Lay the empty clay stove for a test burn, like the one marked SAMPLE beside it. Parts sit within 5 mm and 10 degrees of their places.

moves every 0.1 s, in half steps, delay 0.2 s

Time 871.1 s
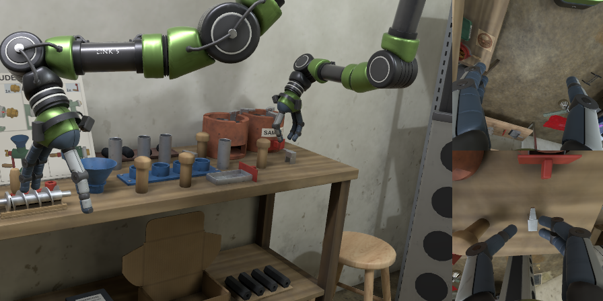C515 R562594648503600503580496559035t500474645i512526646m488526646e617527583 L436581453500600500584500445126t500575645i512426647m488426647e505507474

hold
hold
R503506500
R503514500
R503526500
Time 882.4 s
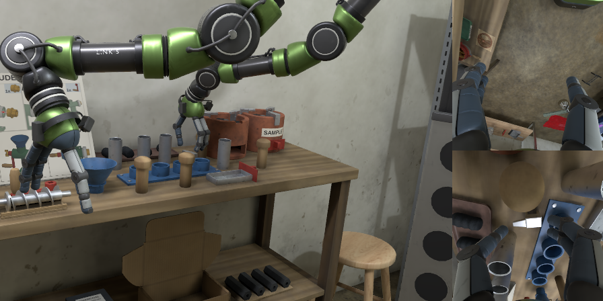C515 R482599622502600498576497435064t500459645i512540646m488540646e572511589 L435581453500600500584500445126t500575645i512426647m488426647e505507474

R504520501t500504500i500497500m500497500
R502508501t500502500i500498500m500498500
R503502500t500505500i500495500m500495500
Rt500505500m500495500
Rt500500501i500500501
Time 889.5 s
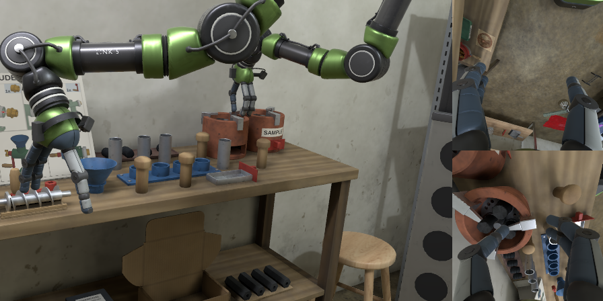C515 R521572647501600497543497410061t500461645i512538647m488538647e602524587 L435581453500600500584500445126t500575645i512426647m488426647e505507474

R563546440502584501500
R554552444500574500500
R545550452500562500500
R536540462500548500500
R525528474500532500500
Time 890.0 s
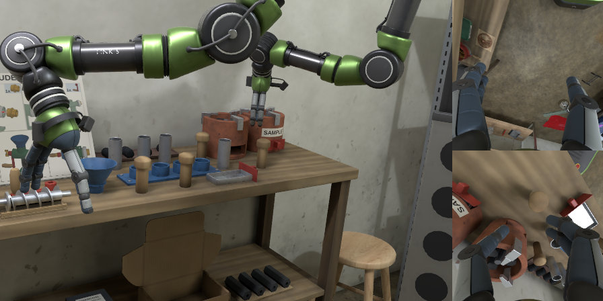C515 R535579634499600497482497402061t500461645i512538647m488538647e610526580 L436581453500600500584500445126t500575645i512426647m488426647e505507474

R516516485500518500500
R509506492
hold
hold
hold
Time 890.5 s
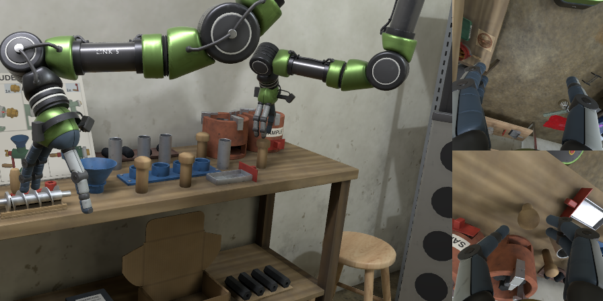C515 R540585628499600498459497409061t500461645i512538647m488538647e613527578 L435581453500600500584500445126t500575645i512426647m488426647e505507474

R503508500
R504518498
R504534498
R504542498t500504500i500496500m500496500
R504538498t500512500i500488500m500488500
R501528498500502500500t500512500i500488500m500488500
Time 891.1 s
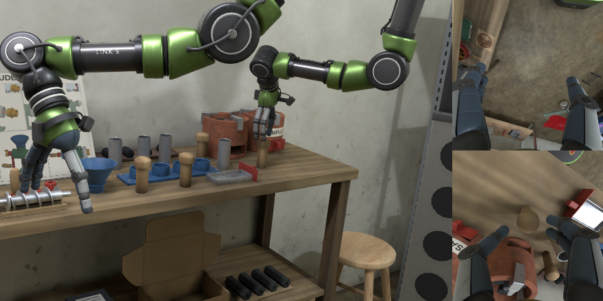C515 R540589628499600498459497409060t500461645i512538647m488538647e613527578 L435581453500600500584500445126t500575645i512426647m488426647e505507474

Rt500512500i500489500m500489500
R502506501t500504499i500496499m500496499
Rt500508498i500494498m500493498
Rt500514496i500490497m500489497
Rt500514496i500489497m500488497
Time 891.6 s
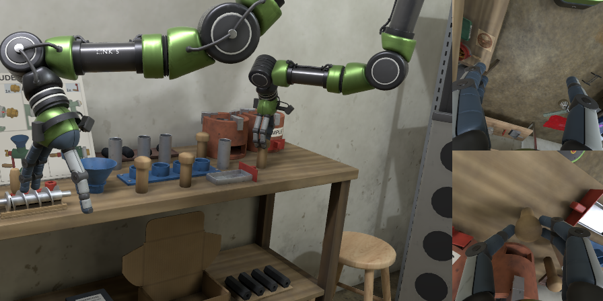C515 R540594628499600498458497409037t500473645i512526646m488527646e612527578 L435581453500600500584500445126t500575645i512426647m488426647e505507474

Rt500515496i500489497m500487497
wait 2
R503492500
R504482501
R510466506
R519458514
R534472527500498497500
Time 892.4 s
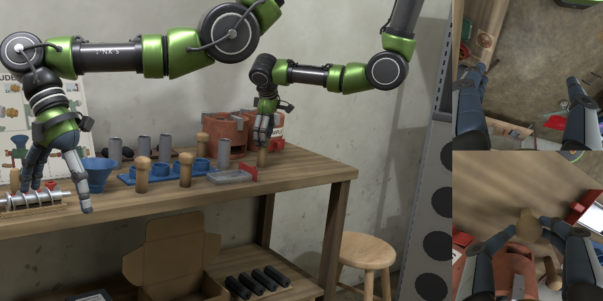C515 R540592628499600498458497409035t500474645i512525646m488526647e612527578 L435581453500600500584500445126t500575645i512426647m488426647e505507474

R545492537
R544504535
R531506525
R516502512503500500500
R509502505
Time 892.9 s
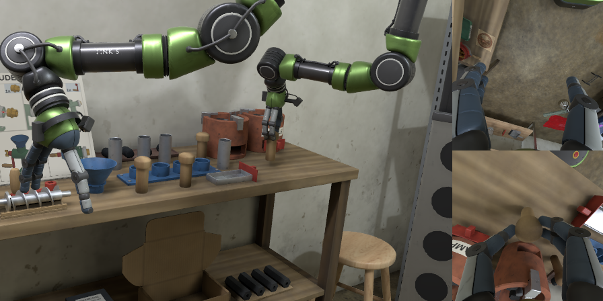C515 R547588634500600497459498409035t500474645i512525646m488526647e616527578 L436581453500600500584500445126t500575645i512426647m488426647e505507474

hold
hold
hold
R503506500499500502500
R503512500497502503500
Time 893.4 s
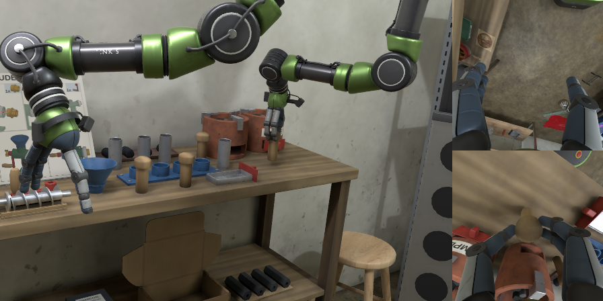C515 R549589635500600499459499409035t500474645i512525646m488526647e617527577 L435581453500600500584500445126t500575645i512426647m488426647e505507474

R503518500
R502520501499500502500
R502520501
R503516500
hold
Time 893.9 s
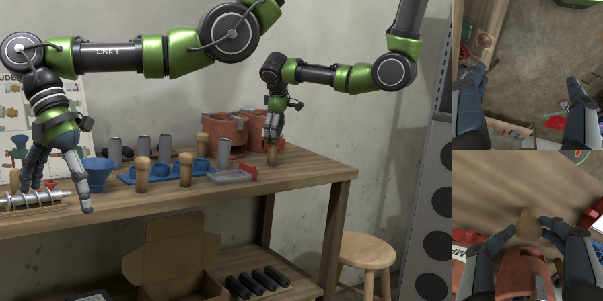C515 R549592635499600497458497409035t500474645i512525646m488526647e617527577 L435581453500600500584500445126t500575645i512426647m488426647e505507474

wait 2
Rt500510497i500491498m500490497
R502500501t500504499i500497499m500496499
Rt500499500i500501500m500501500
Rt500498500i500502500m500502500
Rt500497500i500503500m500503500
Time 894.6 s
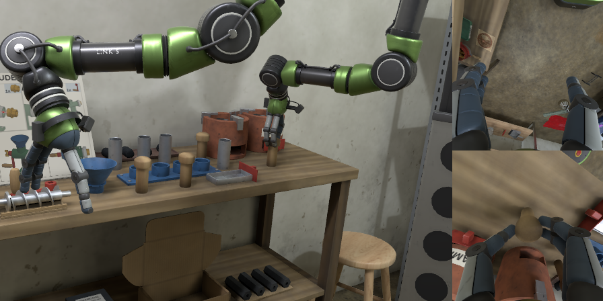C515 R548594635499600497459497409036t500473645i512526646m488527647e616527577 L436581453500600500584500445126t500575645i512426647m488426647e505507474

Rt500496500i500504500m500504500
Rt500492500i500508500m500508500
Rm500506500
hold
hold
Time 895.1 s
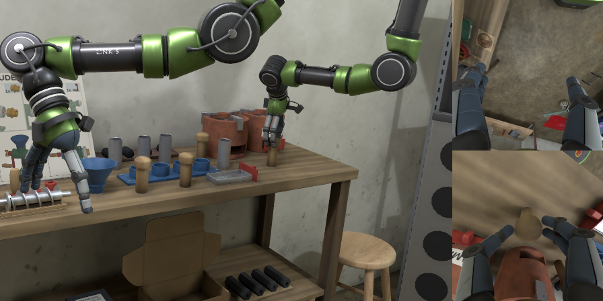C515 R548594635499600497459497409052t500465645i512533646m488534647e616527577 L435581453500600500584500445126t500575645i512426647m488426647e505507474

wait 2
R504498501
R504490501
R504478501
R502456501499502502500
R496438502496508502500t500504500i500496500m500496500
R473438500487530502500t500511500i500488500m500488500
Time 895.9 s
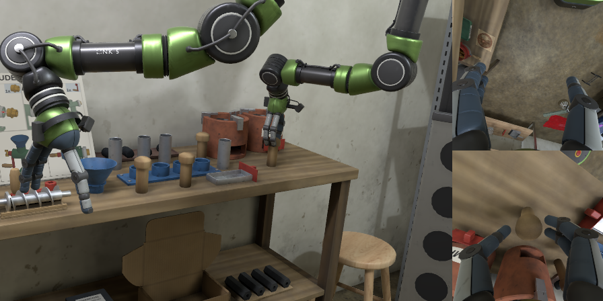C515 R549592635499600497459497409055t500463645i512535646m488535647e617527577 L435581453500600500584500445126t500575645i512426647m488426647e505507474

R446450498478556507500t500511500m500488500
R426472497471576512500t500502500i500498500m500498500
R424490492467584514500t500507499i500495499m500495499
R435510483469588518500t500500501i500499500m500499500
R449522474470590519500t500507499i500494499m500494499
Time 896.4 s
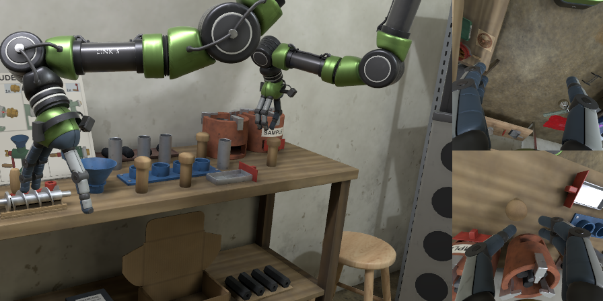C515 R540581634492599488435486425036t500473645i512525646m488525647e607526583 L436581453500600500584500445126t500575645i512426647m488426647e505507474

R468532464473592519500t500501501i500498501m500498501
R481536457471592518500t500505499i500497500m500497500
R497538452465590512500t500499500i500501500m500501500
R508538451458586509500t500499500i500501500
R516536448448580505500m500501500
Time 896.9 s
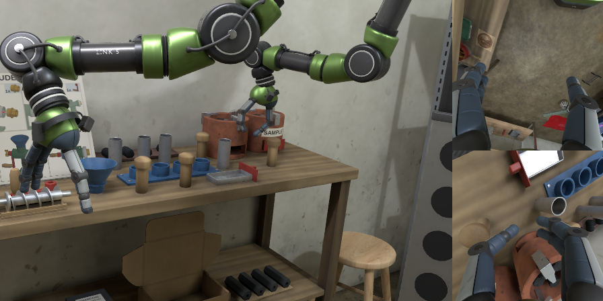C515 R528587627464591480407462496027t500478645i512522646m488522647e603524587 L436581453500600500584500445126t500575645i512426647m488426647e505507474

R522534445439574503500
R527532439433566500500
R531530437433560498500
R530528441440550498500
R526524451450540496500
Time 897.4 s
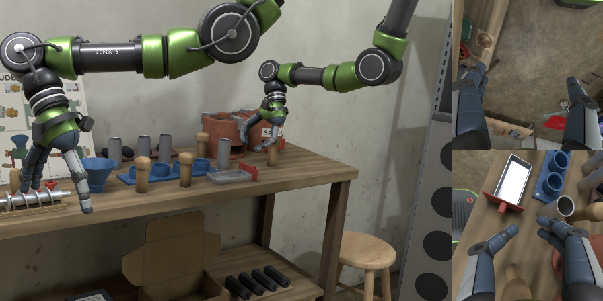C515 R530594615449581472423472557030t500476645i512523646m488523646e609526586 L435581453500600500584500445126t500575645i512426647m488426647e505507474

R520520465464528498500
R514514478477518499500
R508508488487508499500
hold
hold
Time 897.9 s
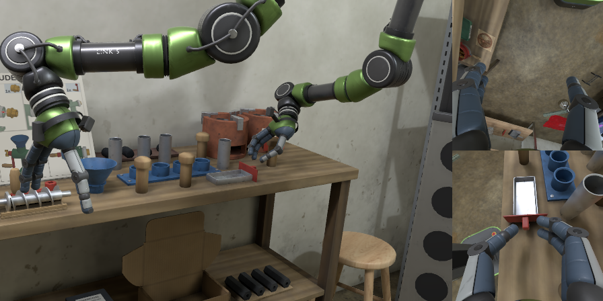C515 R535599605440570461444498583030t500476645i512523646m488523646e614526583 L436581453500600500584500445126t500575645i512426647m488426647e505507474

hold
R498508499
R495518496
R490532494
R488538492t500503500i500497500m500496500
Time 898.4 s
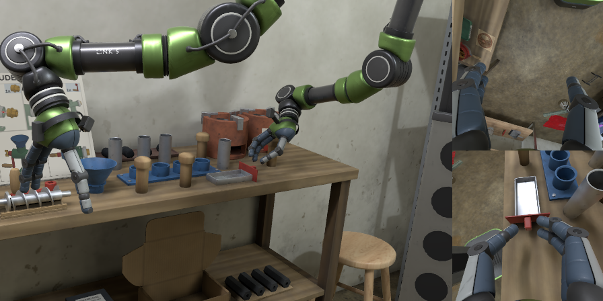C515 R535600604440569460445501584030t500476645i512523646m488523646e613526584 L435581453500600500584500445126t500575645i512426647m488426647e505507474

R489536491t500504500i500496500m500495500
R492526493i500496500
Rt500504500i500496500m500495500
Rt500504500i500496500m500495500
R503500500t500504500i500496500m500495500
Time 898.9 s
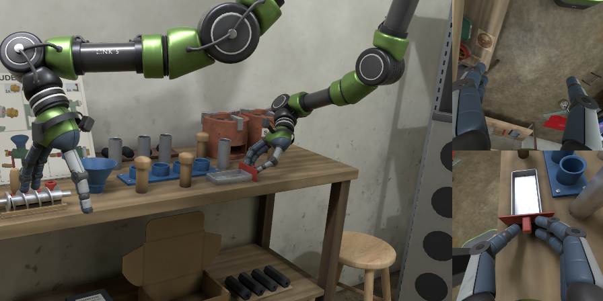C515 R532608602440569460445501583022t500480645i512519646m488519646e609525587 L435581453500600500584500445126t500575645i512426647m488426647e505507474

Rt500504500i500496500m500495500
Rt500504500i500496500m500495500
Rt500504500i500496500
Rt500499500i500496500m500501500
Rt500505498i500497499m500495498
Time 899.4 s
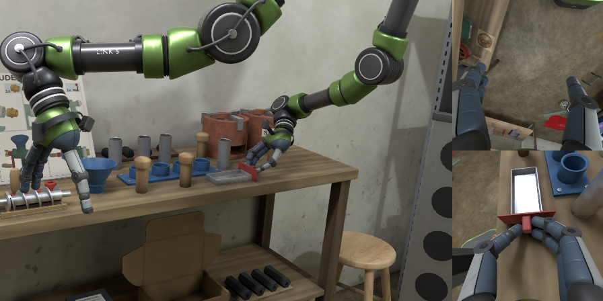C515 R532608602440569460445500583012t500485646i512514646m488513647e609525587 L436581453500600500584500445126t500575645i512426647m488426647e505507474

Rt500515494i500490496m500488495
Rt500524488i500484492m500481491
R503492500t500525486i500482491m500480490
R503484500t500524487m500479490
R503466500502502501500t500523488i500481492
R503452500502506501500i500481491
